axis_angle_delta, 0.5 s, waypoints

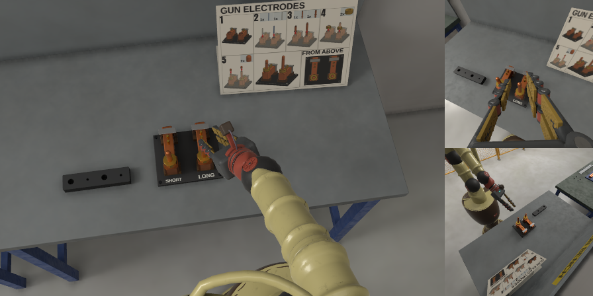R 494 -17 310, 70 8 -71, 11 -99 0, 34. Camera 38 174 1428, 35 -17 -92, -44 -90 0

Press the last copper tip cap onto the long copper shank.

position: -0.1 0.0 0.1; rotation: 0.35 0.94 -0.03 0.5
